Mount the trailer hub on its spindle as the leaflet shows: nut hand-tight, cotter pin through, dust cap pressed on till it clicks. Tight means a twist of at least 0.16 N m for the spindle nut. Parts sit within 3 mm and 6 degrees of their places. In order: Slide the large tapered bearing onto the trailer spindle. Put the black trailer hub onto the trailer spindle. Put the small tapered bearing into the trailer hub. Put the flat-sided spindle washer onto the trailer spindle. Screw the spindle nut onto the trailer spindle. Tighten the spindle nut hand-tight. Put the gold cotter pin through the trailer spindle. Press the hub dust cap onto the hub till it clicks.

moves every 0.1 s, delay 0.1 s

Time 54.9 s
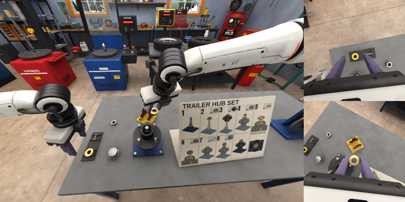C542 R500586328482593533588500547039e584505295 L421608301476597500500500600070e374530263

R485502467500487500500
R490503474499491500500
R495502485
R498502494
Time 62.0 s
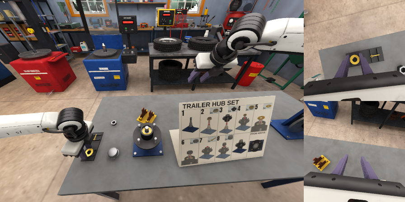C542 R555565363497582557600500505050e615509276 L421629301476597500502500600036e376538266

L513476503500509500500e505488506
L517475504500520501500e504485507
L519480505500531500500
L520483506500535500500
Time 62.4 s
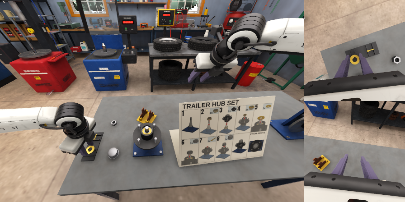C542 R555566363497582557600500505050e615509276 L427621302476597506525500597036e377534268

L521485505500536500500
L522485505500536500500
L523485505500536500500e502490502
L523486505500536500500e503489502
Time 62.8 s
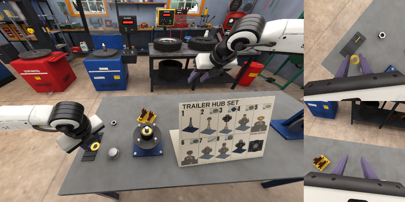C542 R555566363497582557600500505050e615509276 L437613305484597519577500563036e379530269

L524487505500536499500e502490500
L524488505500536499500
L524488504500536500500
L525488504500536500500
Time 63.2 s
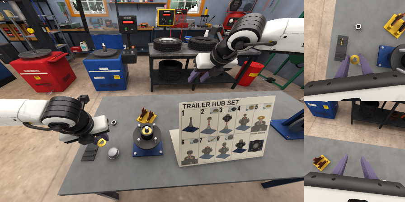C542 R555565363497582557600500505050e615509276 L448607307497597525599500513036e380526270

L526488504500536500500
L525488503500536500500
L525488503500536500500e503495504
L525489503500536499500e506493505
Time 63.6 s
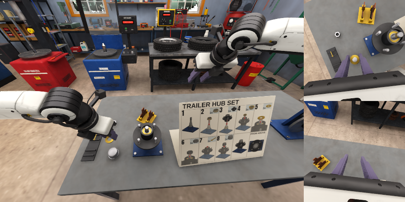C542 R555565363497582557600500505050e615509276 L459602308510597523591501459036e382525272

L525490502500536499500
L525490502500536500500
L525490501500536500500
L524490501500536500500
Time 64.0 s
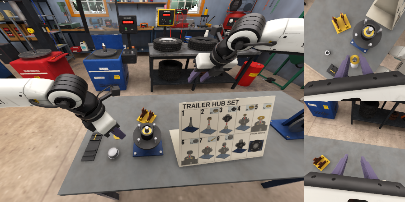C542 R555566363497582557600500505050e615509276 L471597309520597514556500417036e386523277

L524490501500536500500
L524491502500536500500
L524491502500536499500e522498517
L524492501500536499500
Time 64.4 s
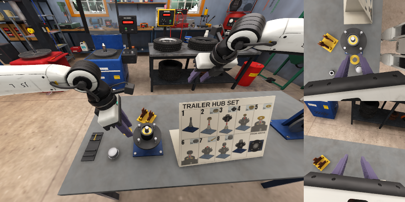C542 R555566363497582557600500505050e615509276 L480593310524597502510500401036e394523284

L524492501501536500500
L523493501501536500500
L523494502500535500500
L522498502500528500500
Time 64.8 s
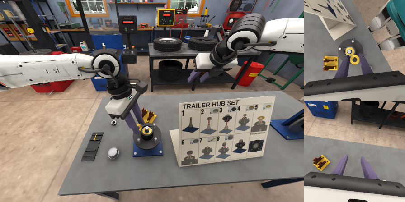C542 R555566363498582557600500505050e615509276 L492590310521597487451500413036e407524292

L519502502501519500500
L511502501501510499500
hold
hold
